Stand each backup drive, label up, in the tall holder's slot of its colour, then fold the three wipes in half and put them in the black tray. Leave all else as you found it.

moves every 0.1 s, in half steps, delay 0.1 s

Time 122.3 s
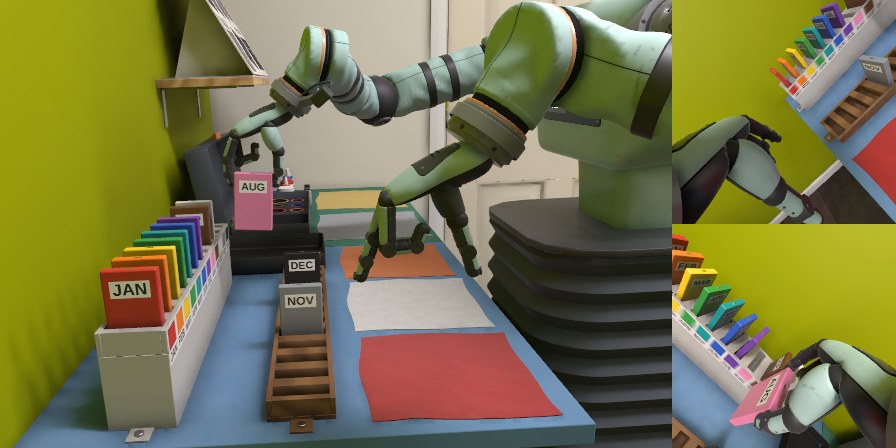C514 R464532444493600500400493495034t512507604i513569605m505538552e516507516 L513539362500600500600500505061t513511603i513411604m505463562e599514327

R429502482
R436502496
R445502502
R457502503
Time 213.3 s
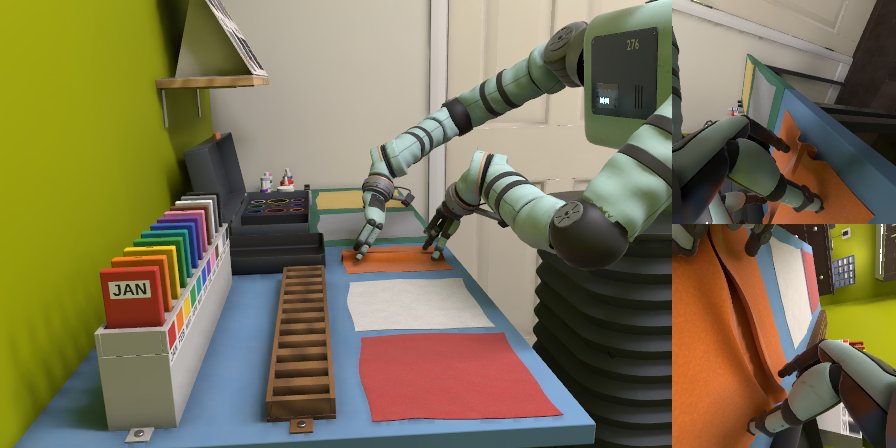C514 R505578506450587497504499400037t516502606i514567608m505537562e570520583 L540578506450586499504501400040t517500606i515433608m505464562e575546412

R504490494t497498499i498513497m499500500 Lt496504498i498485497
R503496492m500500501 L501498493t498501498i499490497
R502498490t499496499i499508498m500500501 L502498490t499500499i499495498
R502498486i500500499 L503498488t499496500i499502498
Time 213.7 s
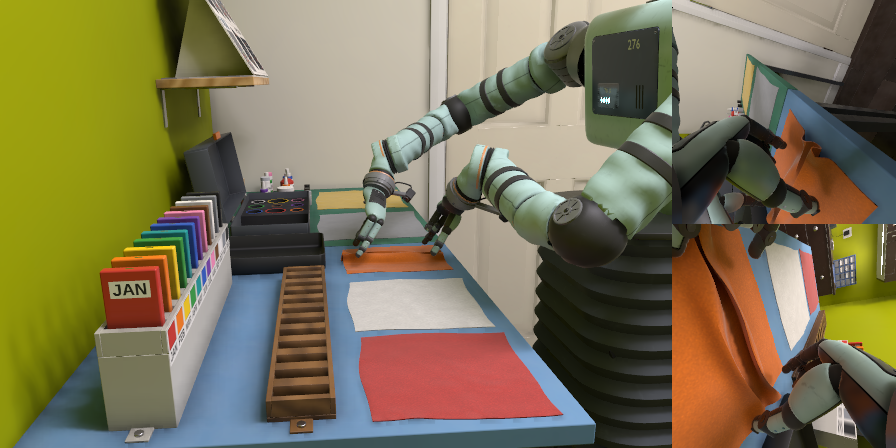C514 R506576505450587498505500400042t513503605i512578606m505536562e570519583 L541576505450586498504500400045t513501605i513423607m505464562e574545412

R503498483i500495499 L502498486t500498500i500497499
R504498480t500502500i500497500 L503496483t500491501i500501500m500500499
R503498479t500505500i500495500 L504496480t500496500i500495499m500500501
R503496479t500510500i500494500 L503498479t500492500i500503499
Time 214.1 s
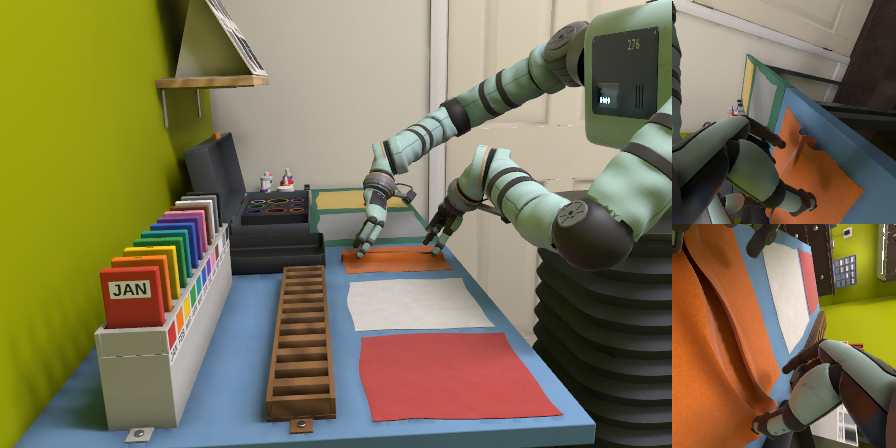C514 R506576502450587498505500400039t513504605i512575605m505537562e569520581 L541576502450587498504500400040t513495605i513423607m505463562e575545409

R503496479i500493500 L503498479t500492499i500506498m500500501
R503498479t500508500i500494500 L502498481t500491500i500508499
R504498480t500507500i500495500 L502498486t500491500i500510500
R504496485t500502500i500495500 L503498488t500498500i500511500
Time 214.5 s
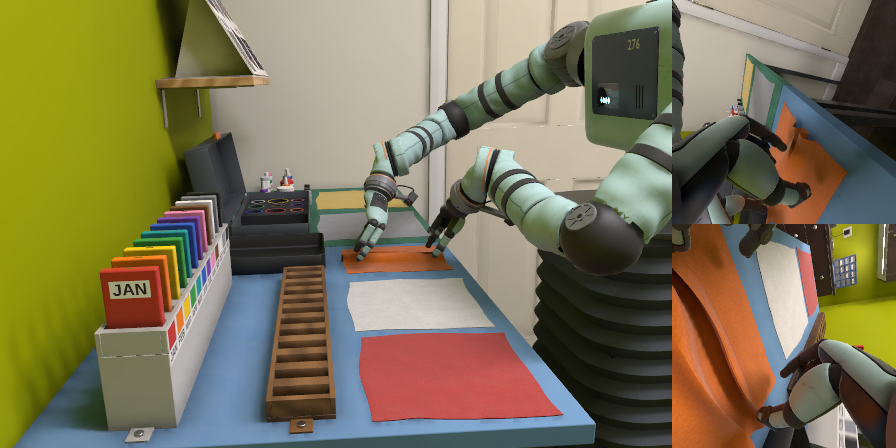C514 R506577497450587498505500400026t513514605i513567605m505537562e567522579 L541576498450587498504500400027t513486605i513429605m505464563e575546405

R503496488t500503500i500495500 L504498489t500498500i500505500
Rt500503500i500495500 L503498492t500497500i500505500
R502498495t500506499i500495499 L502498495t500496499i500504499m500500499
R503500496t500502500i500498500 L501502497t500489498i501511498m500500497
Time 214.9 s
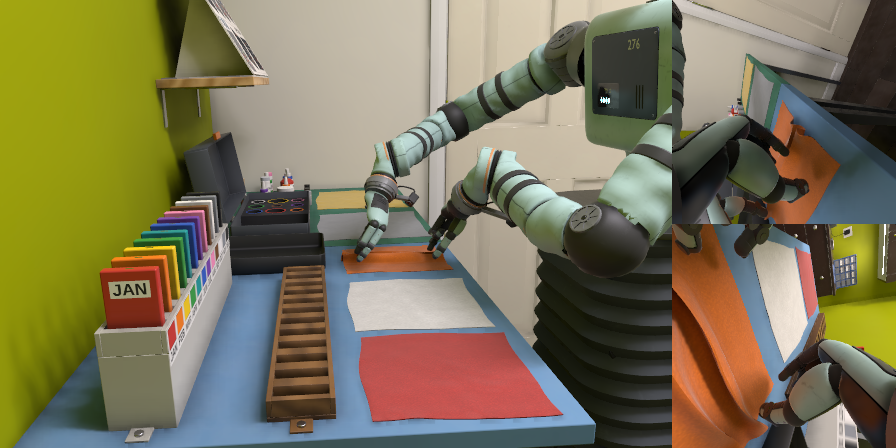C514 R506576495450587498505500400019t513517605i513561605m505536562e566523577 L541576496450587498504500400019t513483605i513438605m505464563e576545403

R502506499t500506499i501494499 L501506497t500499500i500501500m500500499
R502512499t500499500i500500501 L502512499t500494499i500506499m500500499
R504516498 L504518498t499504501i499496501m500500502
R504516498 L504516498t500503501
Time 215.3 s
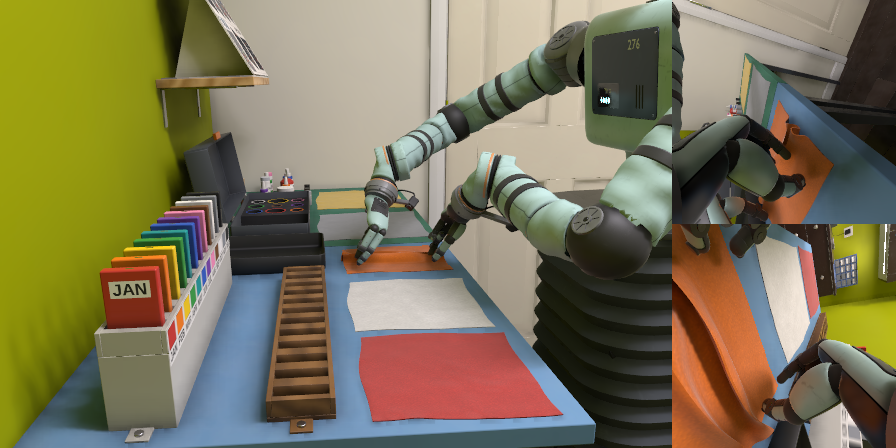C514 R506579495450587498505500400014t513521604i513558605m505536562e567524577 L541579496450587498504500400011t513477604i513444604m505464561e576546403

R502514499 L502512499
R502508499i500500499 L502508499t500502500i500499500
R502504499 L502504499
R502504499
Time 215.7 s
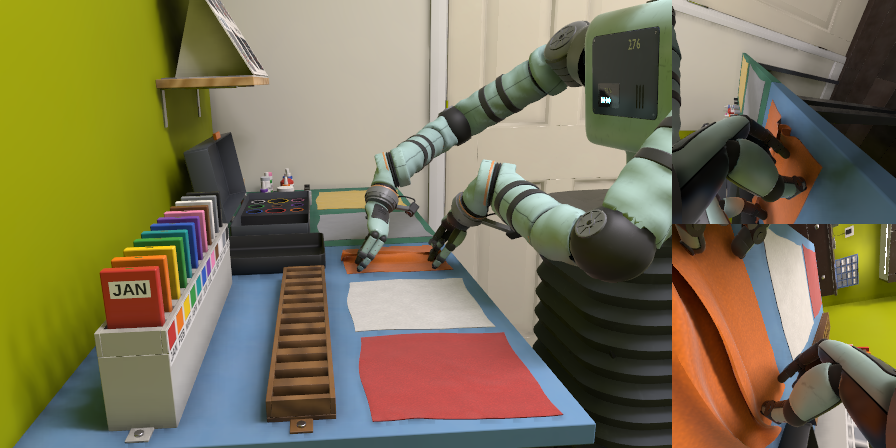C514 R506581495450587498505500400016t513519604i513560605m505536562e567525576 L541582496450586498504500400016t512480605i513440605m505464563e577547403

L499502498t501501500
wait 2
Rt501501500i500501500 Lt501498500i500501500
Rt501506499i501496500m500500499 Lt501493499i501506499m500500498
Rt501511498i501491499m500500497 Lt502488498i502511498m500500497
Rt502514497i502488498 Lt502486497i502513497
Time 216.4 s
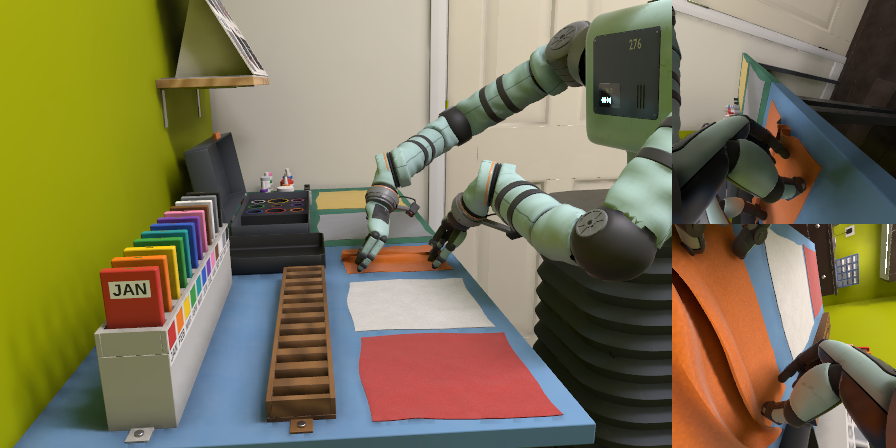C514 R506582495450587498504500400015t512520604i513559605m505537562e567526576 L541582496450586498504500400014t512479604i512441605m505464562e577547403

Rt502512497i502487497m500500497 Lt502489497i502512497m500500497
Rt501508498i502488497m500500497 Lt501492498i501509498m500500497
Rt500505499i501490497 Li501506499
Rt500503499i501492498m500500497 Lm500500497
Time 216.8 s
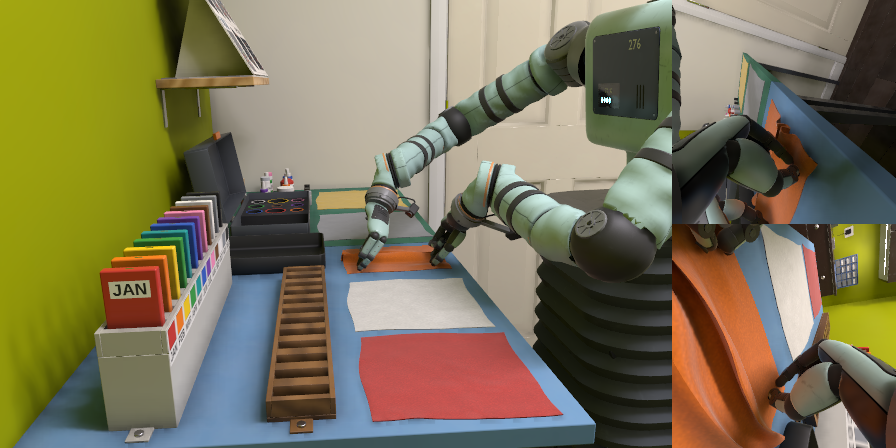C514 R506582494450587497505500400000t514534601i514550603m505536558e567526575 L541582496450587498504500400000t514466601i514452603m506464558e577547403

Rt500501500i501496499 Lt500497500i501506499
Rt500503500i501494499m500500497 Lt499510503i499493502m500500502
Lt499508503i499494502m500500506
Rt500503499 Lt500503502i500499501
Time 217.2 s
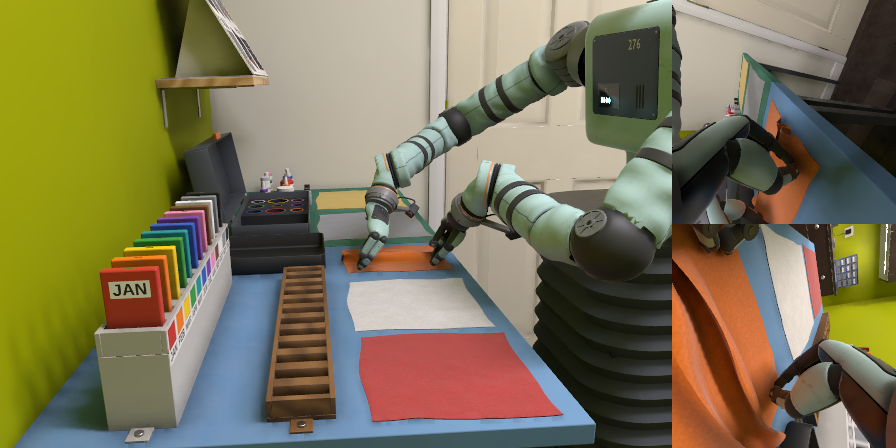C514 R506582495450587498505500400000t514536601i514547603m505536555e567526576 L541582496450586498504500400000t513468603i514452603m506464557e577547403

Rt500504499i501493498m500501499 Lt501494499i501505499m500500501
Rt499490503i499506502m500500506 Lt501489497i501509497m500500497
Rt499492503m500500509 Li501509497m500500497
Rt500497502i500501501m500500507 Lt501493497i501508497m500500497
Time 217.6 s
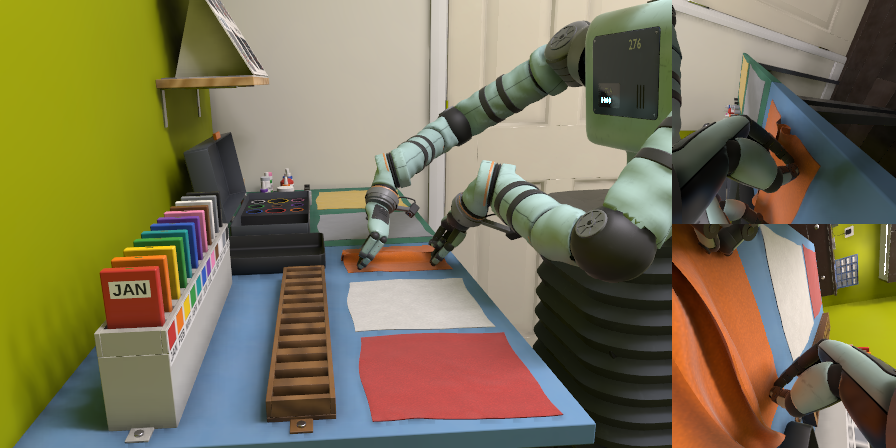C514 R506582495450587498505500400000t513534603i514547604m506536556e567526576 L541582497450586498504500400000t513464602i514454603m506464559e577547403

Rt501506499i501496499m500500501 Lm500500497
Rt501511497i501491497m500500497 Lt501494498
Rt501511496i501490496 Li501507498m500500497
Rm500500497
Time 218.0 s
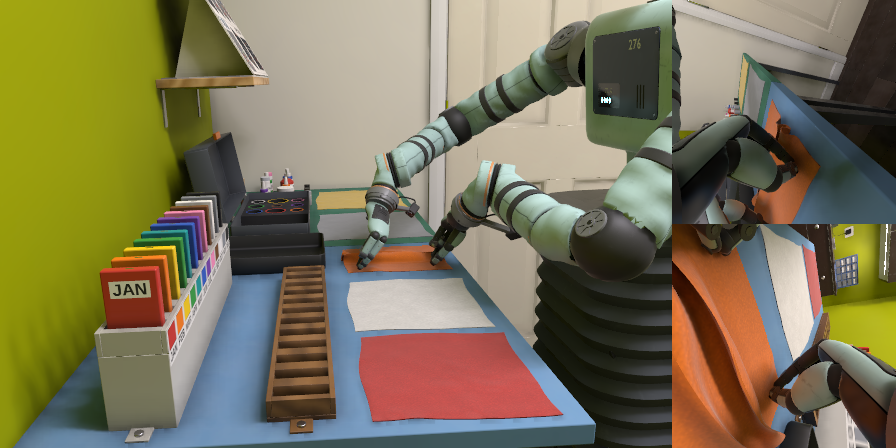C514 R506582495450587498505500400000t513537602i514547604m506536559e567526576 L541582497450586498504500400000t513463602i514455603m506464556e577547403

Rm500500497 L501500497m500500498
Lt501494498i502508497m500499498
Rm500500497 Lt501493498
hold
Rm500500498 Li501509496
Rm500501498 L501502497500500500500
hold
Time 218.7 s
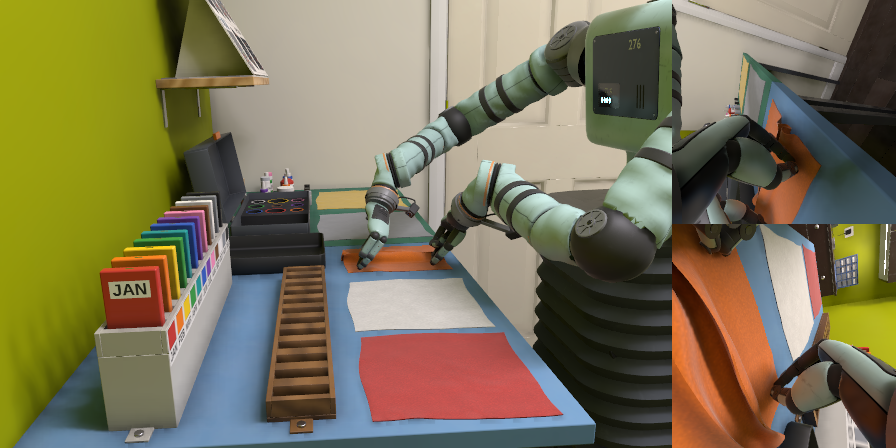C514 R506582495450587497505500400000t513538602i514546604m506537554e567526576 L541582496450586498504500400000t513463603i515455604m506463553e577547403

Lt501493497
hold
hold
hold
hold
hold
hold
hold
hold
hold
hold
hold
hold
hold
hold
hold
hold
hold
hold
hold
hold
hold
hold
hold
hold
hold
hold
hold
hold
hold
hold
hold
hold
hold
hold
hold
hold
hold
hold
hold
Rt500503499i501494498
Rt501505498i502492497 L501500497
hold
Rt501506498
Ri501491497
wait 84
R499498503 L501498497
R499496503 L501494497
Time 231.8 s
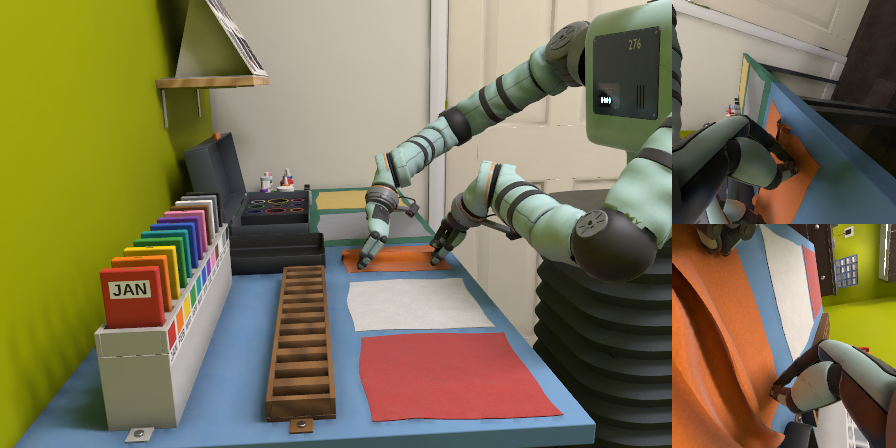C514 R506582495450587498505500400000t513538602i514546604m506538553e567526576 L541582496450586498504501400000t513463603i514455604m506463553e577547403

R501490502t501507497 L500488500
R502484499 L502484499
R503480496t500499502i500500502m499499510 L504482498t499504502i499496502m499501510
R505480496 L503480496t499501502i499499502
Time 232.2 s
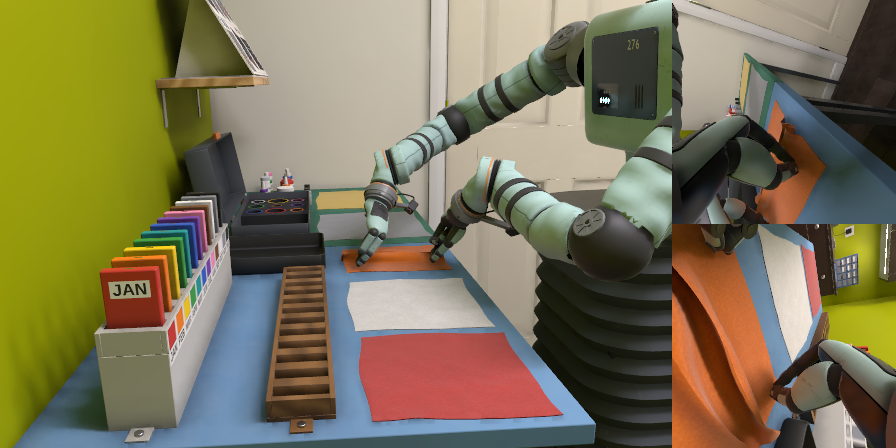C514 R506580495450587498505500400000t513537602i514545604m506537553e567525576 L541580496450587498504500400000t513463603i514455604m506463553e577547403

R504480494t499500502i500498501 L502480495i500500502
R502480495t500501500i500497499 L502480495t500498500i501504500
R502482495t500507497i501491497m500500499 L502482495
R502484495t501513495i502486495m501500497 L502486495t501493497i501508497m500500499
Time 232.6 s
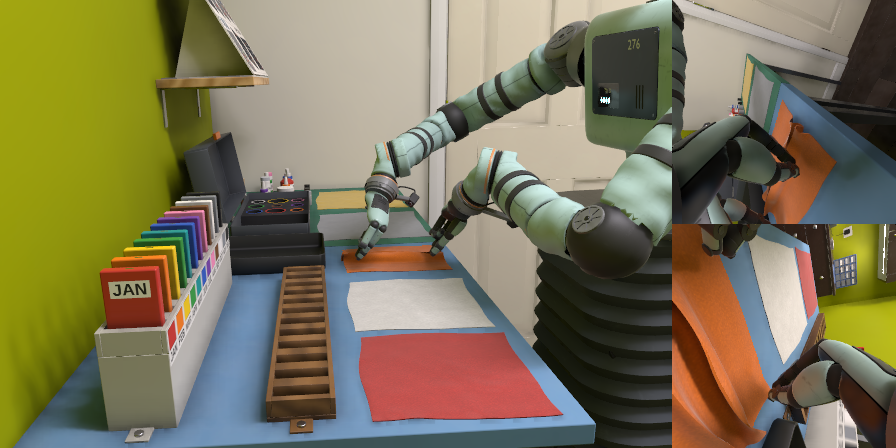C514 R506576494450587498504500400000t513535605i514545606m505536563e566523577 L541576495450586498504500400000t512465605i514454606m505464563e576545402

Rt500505498i501494498 Lt502488495i502512495m500500497
Rm500500497 Lt500495499i500504499
Rt501504499i501496499m500500497 Lm500500497
Rt501503499i501497499m500500499 Lt500498499i500502499m500500499
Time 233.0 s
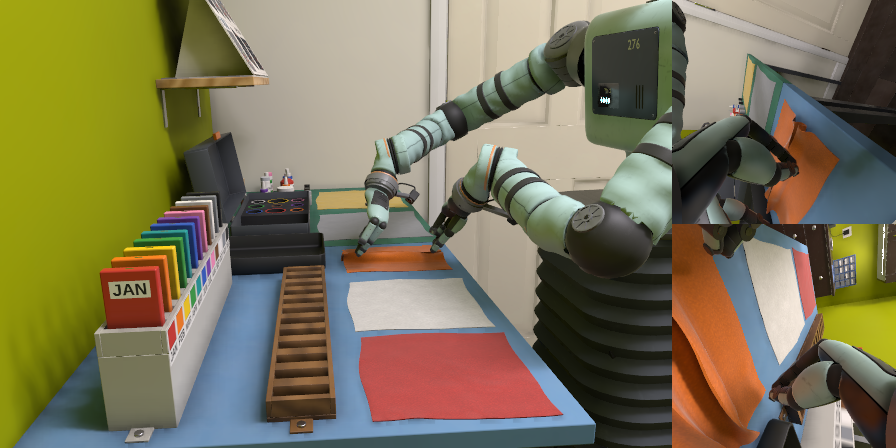C514 R506575494450587498505500400000t512536604i514544605m505536559e566522577 L541575495450586498504500400000t512464604i514455606m505464560e575545402

R503496496t501501499i501498499m500500501 L503496496t501499499i501502499m500500501
R502496495t500494500i499505500m500500504 L502498495t501506500i500496500m500500503
R503498492i499505500m500500504 L501498493
R504500489498500501500t500493500i499506500 L502498490498500501500t500507500i499495500
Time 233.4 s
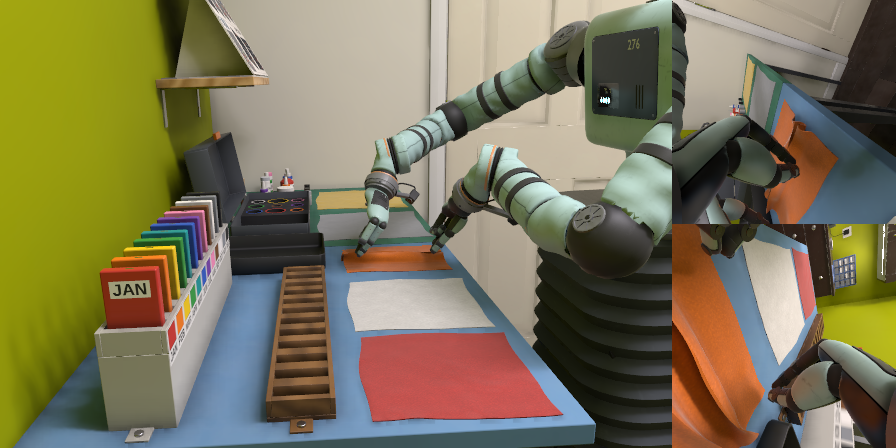C514 R506575493450587498505500400000t512533604i514546606m505536560e565522576 L541575494450586498504500400000t513466604i514453606m505464561e575545401

R503498488t500494500i499505500 L504498489t500506500i499495500
R503498488498500501500t500494500i499505500 L503500488497500499500t500505500i499496500
R504500485497500499500t500494500i499506500 L502500486497500499500t500506500i499494500
R503500483497500499500t500495500 L501498484497500499500t500505500
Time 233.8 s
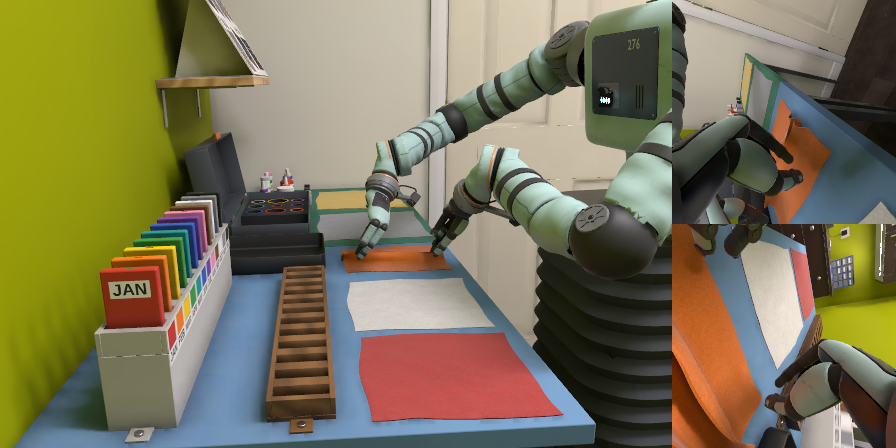C514 R506575491450587497504499400006t512526604i513552605m505536562e565524575 L541575492450587497504499400005t513473604i513448606m505463562e576545400

R504500480498500501500t501494500i500506500 L502500481497500499500t500506500i500494500
R503500479496500502500t500496500 L503500479496500502500
R503500479496500500500t500495500i500506500 L504500480496500502500t500505500i500495500
R504500480t500496500 L502500481497500499500t500504500i500496500
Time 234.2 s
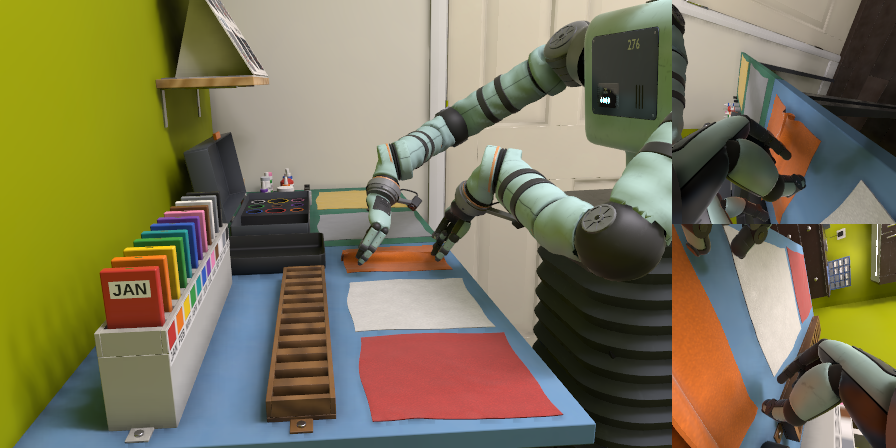C514 R506576487450586495504496400015t513520604i513558605m505536562e565525572 L541576488450586495504496400013t513479604i513442606m505463562e576544396

R505500482498500501500t500495500i500505500 L503498483497500499500t500505500i499495500
R504500485498500501500t500496500 L502498486t500504500i500496500
R503498488497500499500t500496500i500504500 L503500488497500499500t500504500i500495500
R504498489t500495500i500504500 L501500488t500504500
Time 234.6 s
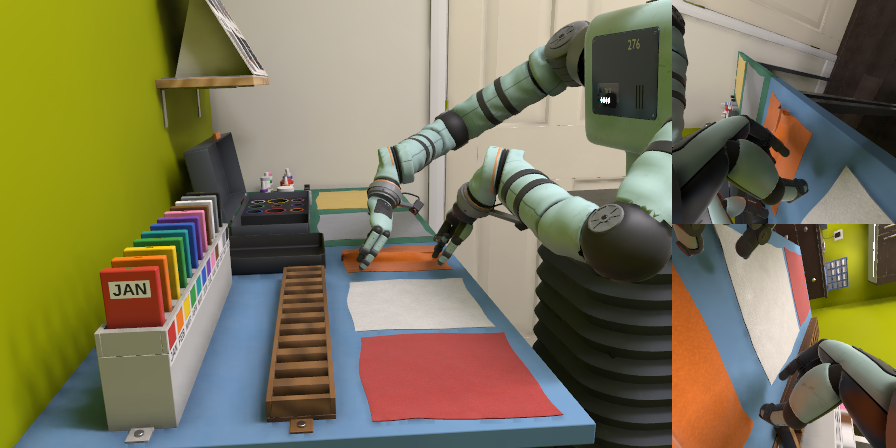C514 R507577483450587493504495400022t512516604i513564606m505536562e564527570 L541576485450586493504495400021t512484604i513437606m505463562e576543394

R502498490498500501500i500504500 L502498490498500501500t500504500i500496500
R501498493t500495500i500504500 Lt501505500i500496500
R503498496t500491500i500508500 L503498496t501509500i500492500
Rt500487500i500513500 Lt500514500i500487500
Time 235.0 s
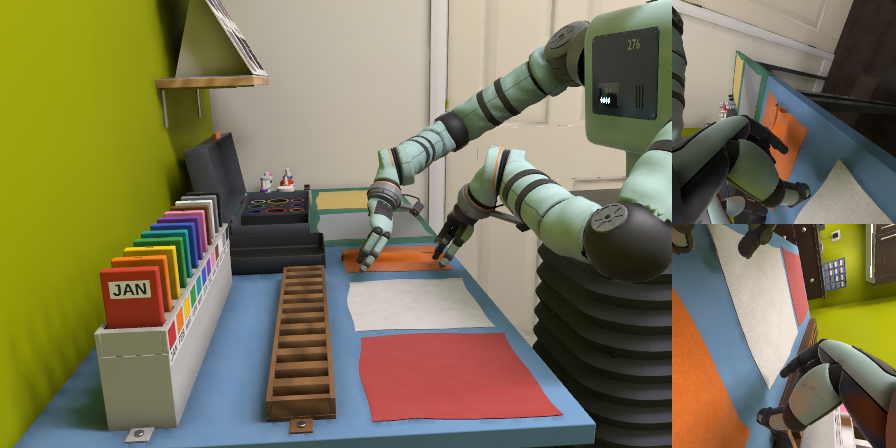C514 R507577481450586492504493400029t512510604i513569606m505536562e564528569 L541576483450586492504493400028t513489604i513432606m505463562e577543392

Rt500483500i500515500 Lt500517500i500484499
R502498499t500484499i500515498 L502498499t500517499i500484498
R502502499 L502502499
R504508498 L502508499
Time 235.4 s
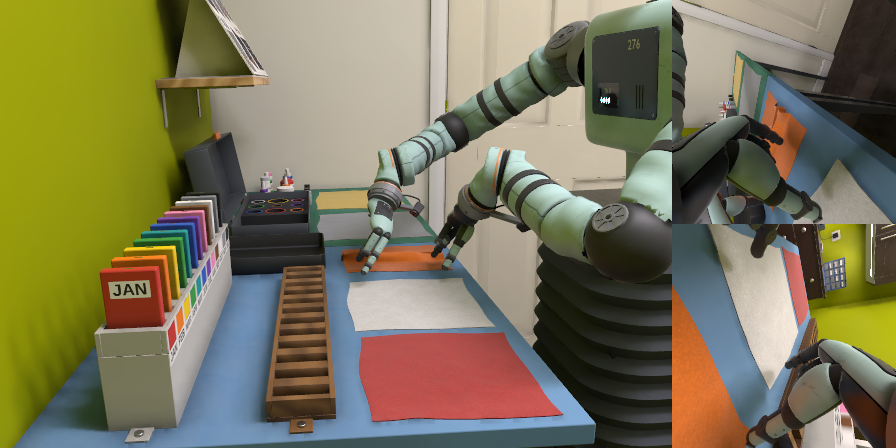C514 R507577481450586492504493400057t512492604i513587605m505536562e564528569 L541577483450586492504494400057t513508604i513413604m505463562e577543392

R504514498 L502514499
R502514499 L502514499
R502510499 L503512501
R502506499 L503508501
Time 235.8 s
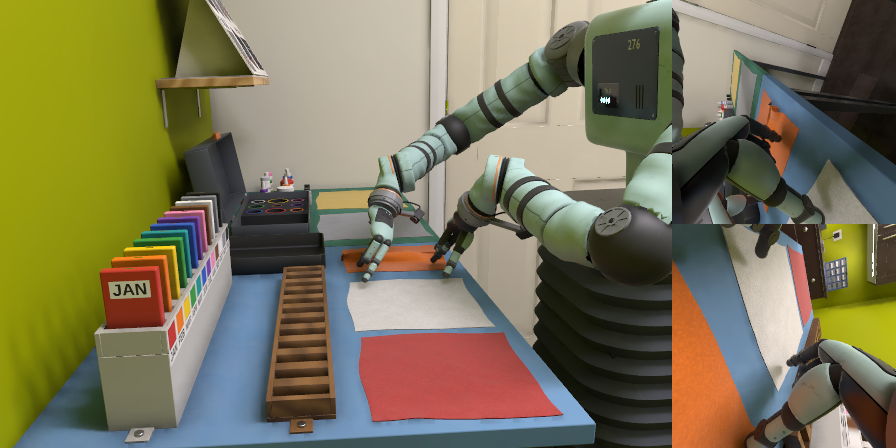C514 R507580481450586492505493400061t512489603i513589604m505536562e564530568 L541580483450586492504493400061t513511603i513411604m505463562e578544392

R500504500 L502504499
Rt501500500 L502502499
hold
hold
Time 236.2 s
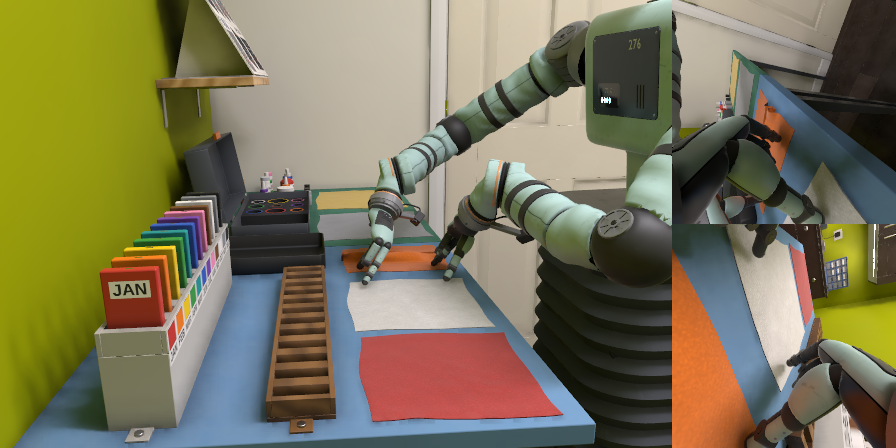C514 R507581481450586492504494400061t512489603i513589604m505536562e564530567 L542581483450586492504494400061t513511603i513411604m505463562e578544392

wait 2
R503500501
L500498500
Rt502500500 Li501501500
R500500500
hold
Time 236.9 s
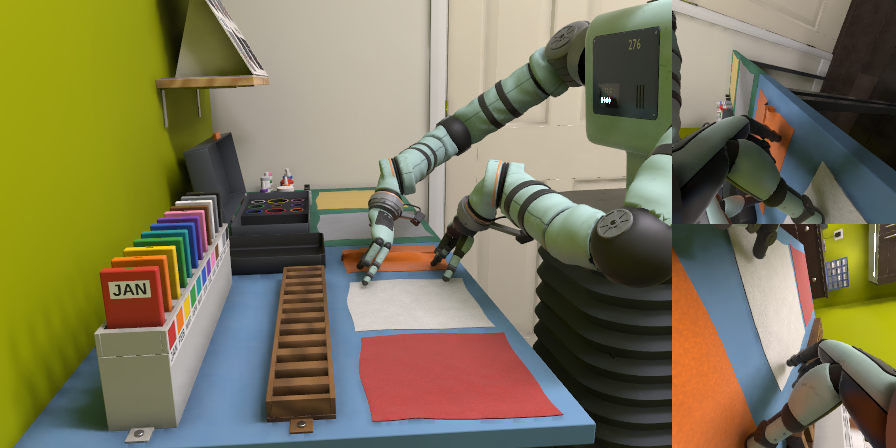C514 R507581481450586493504494400061t512489603i513589604m505536562e565530567 L541581483450586492504494400061t513511603i513411604m505463562e578544392

Rt503501500
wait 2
Rt503501500
Rt503501500 Li500501500
R503500496t503502500 L501498497
R502500495t504503500 L502498495
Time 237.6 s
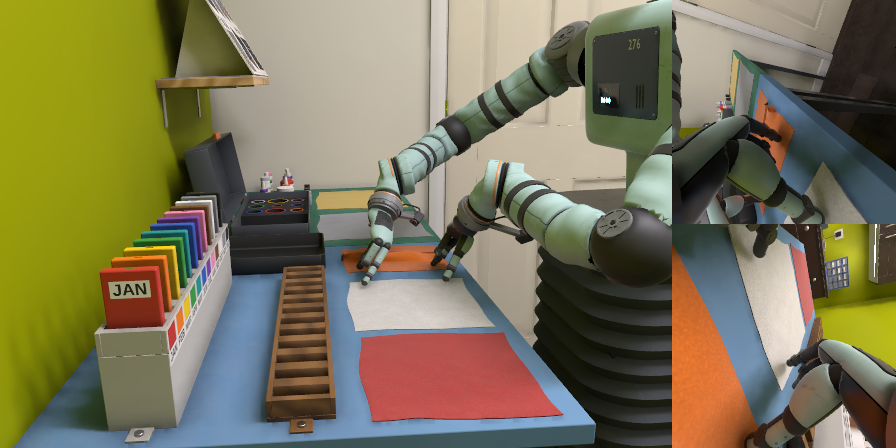C514 R507581481450586493504494400061t512489602i513589604m505536562e564530567 L541581483450586492504494400061t513511603i513411603m505463562e578544392

R502498490t504504501 L502498490i500502500
R505498487t504506502 L501498488i500503501
R504498485 L500498487i500505502
R504498485 L503498488i500506502
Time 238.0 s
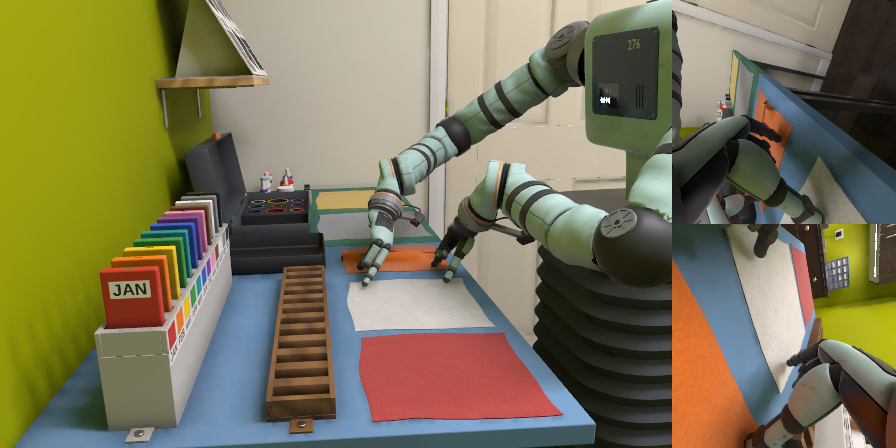C514 R507581480450586493504494400061t513489602i513589604m505536562e564531566 L541581481450586492504494400060t513511603i513412603m505463562e579544391

R504500485t504505501 L503498488i501508502
R502500486 L502498486i501508502
R502500486 L502498486i501507502
R503500483 L500498487i501507502
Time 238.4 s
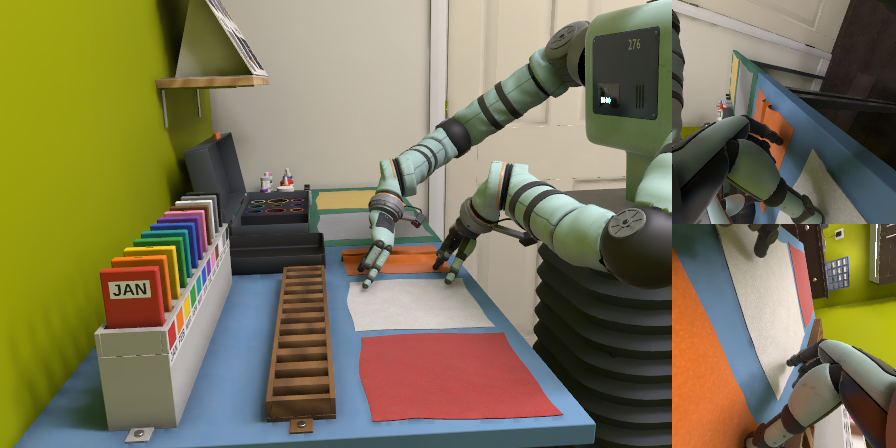C514 R507581477450586493504494400060t513490602i513589604m505536562e564531564 L542581479450586493504494400058t513511603i513417605m505463562e579544388

R503500483 L500500487
R502500486t504504501 L502500486i501506501
R502500486 L502500486
R504500485 L502500486
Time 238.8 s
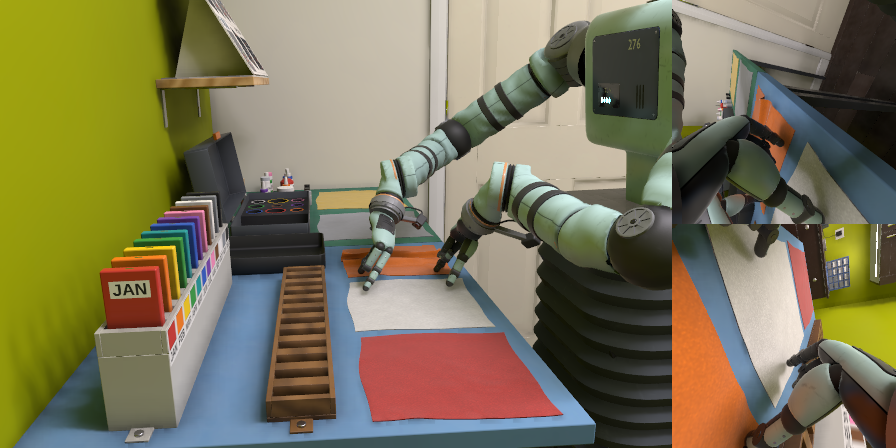C514 R507581475450586493504494400060t513491602i513589604m505536562e563532562 L542581476450586493504494400057t513511603i513419606m505463562e580543386

R504500485t504503501 L502500486
R504500485 L500500487
R503500488 L501500488
R502500490t504504500 Li502504501
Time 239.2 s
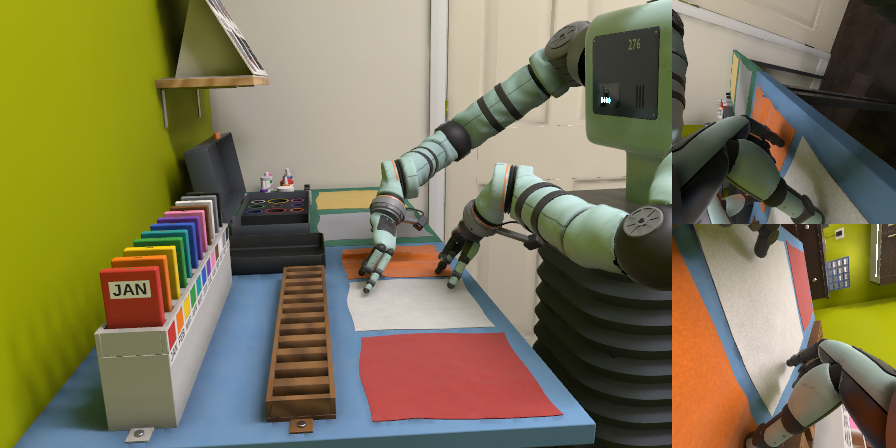C514 R507581472450586493504494400061t513490602i513589604m505536562e562532560 L542581474450586493504494400057t513511603i513420606m505463562e581542383

L500500496
hold
R503500496t503503501 L501500497
hold
hold
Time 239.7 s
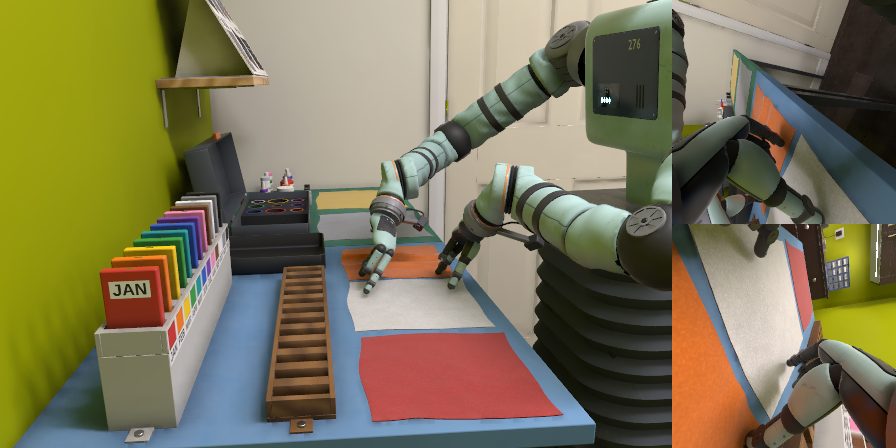C514 R507581471450586493504494400060t513491602i513589604m505536562e562533560 L542581473450586493504494400057t513511603i513419606m505463562e581542383

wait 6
Li502504501
hold
hold
hold
hold
hold
Rt502503500
hold
Li502503500
hold
hold
hold
Li502504501
Li501505501
hold
Li501506502
Li502507502
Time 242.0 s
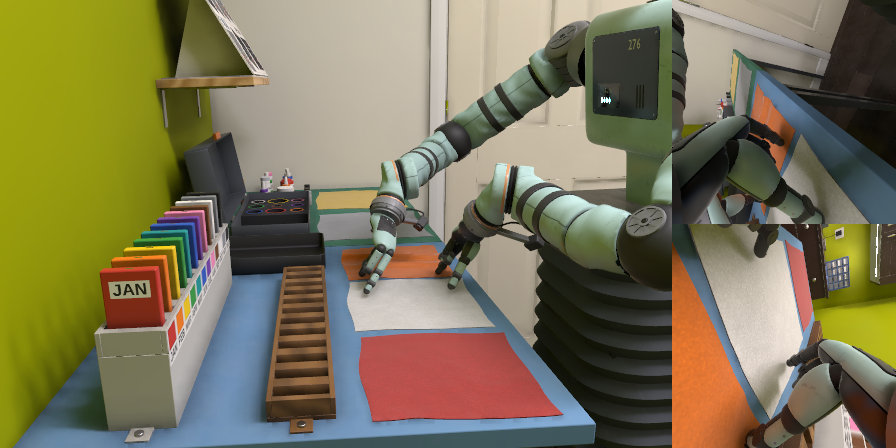C514 R507581471450586493504494400058t513492602i513589604m505536562e562533560 L542581473450586493504494400057t513511603i513419605m505463562e581542383

hold
hold
R503498496 L501498497
R503494496 L501494497
R502486499t502505501i500498501 L502488499t500497501i501507501
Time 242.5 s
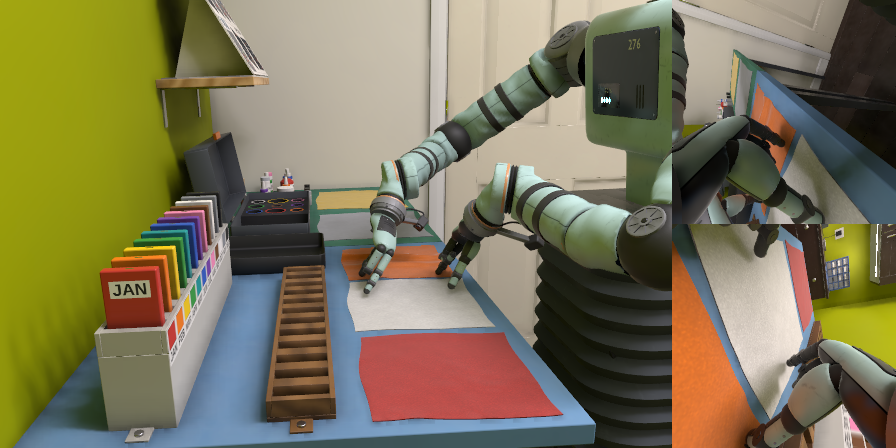C514 R507581471450586493504494400058t513492602i513589604m505536562e562533560 L542581473450586493504494400056t513511603i513420606m505463562e581542383

R503478510t502502500i500499500 L502480508t500499500i500503500
R502474521t499500502i500498501 L502474521t500497501i499495499
R501482538503500501500 L501482538i499489498
R500492549t498500501i500497501 L500492549503500501500t500496501i499492499
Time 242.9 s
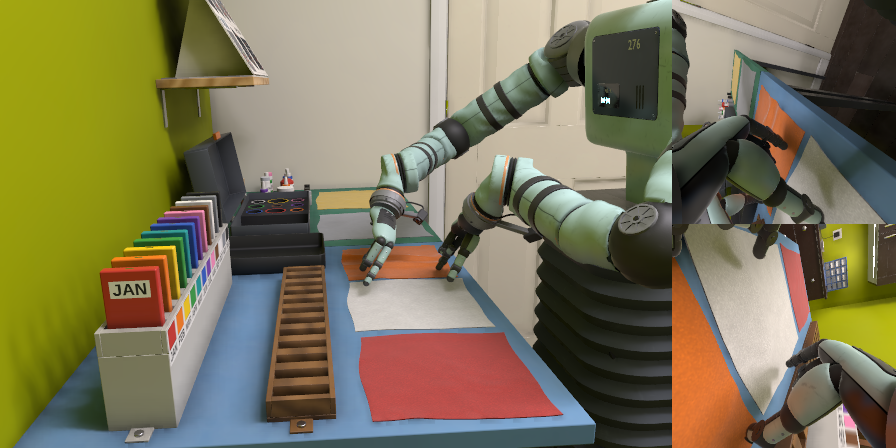C514 R507578473450586492504494400055t515495603i513587604m505536562e562531562 L542578475450586493504494400052t513509604i514425607m505463562e579541385

R500498554504500500500 L500496554504500500500i499495499
R500498554t499503500i500496501 L500498554504500500500t500496501i499501500
R500498554504500500500t499503501i500496501 L499498552505500502500t500497501i500503501
R500498551504500500500t500509502i500491502m500500498 L500498551505500502500t500491502i500509502m500500498
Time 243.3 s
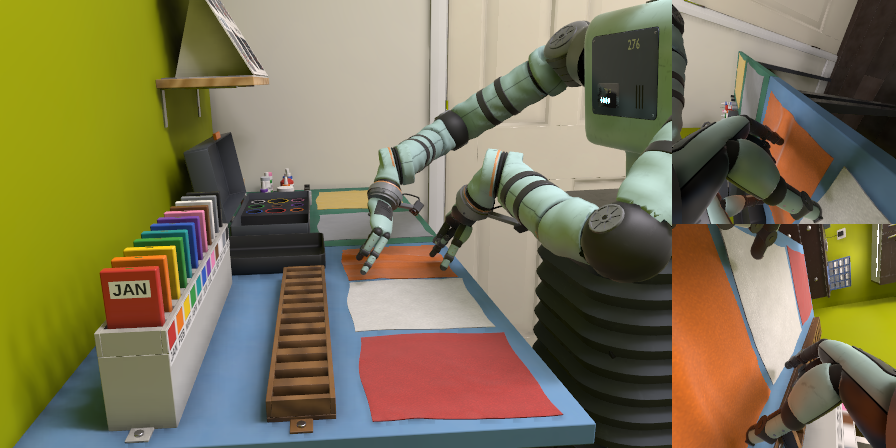C514 R507577485450586495504497400053t513495605i513584605m505536562e564527571 L541577487450587494504496400053t513505605i513417606m505463562e576544395

R500496551504500500500t500504500i500496500m499500500 L500498551504500500500t500497500i500503500m501500500
R500496551504500500500t500501499m500500501 L500498551504500500500t500499499i500500499m500500501
R499500547t500498499m500500501 L501498547i500498498
R499502538i500502499 L501500539503500501500t500500499i500500499
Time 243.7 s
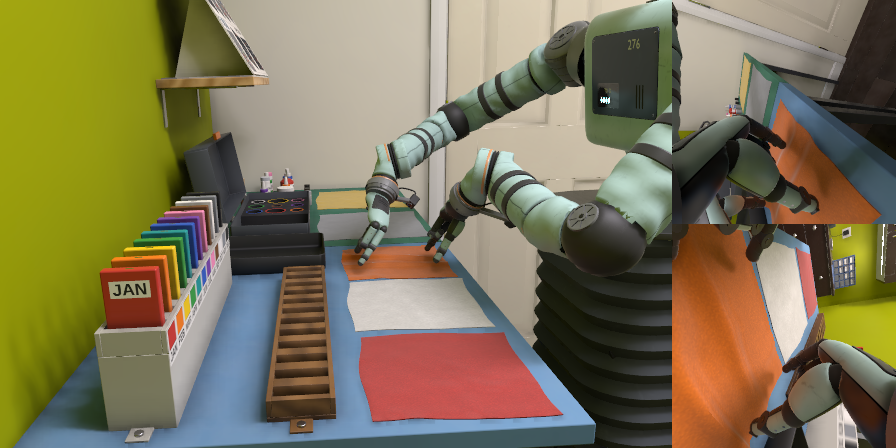C514 R506577497450586498504500400044t513501605i513578606m505536562e567522578 L540577498450587497504499400045t513500606i513422606m505464562e575545405

R500506522t500505500i500495500m500500499 L502504521t500498500i500502500
R502508508t500501500i500499500m500501500 L501508506t500489501i500510501m500500498
R503508501t500504500i500495500m500500499 L502508499t500498500i500502500m500500499
R504508498t500511500i500488500m500500498 L502506499t500493500i500508500m500500498
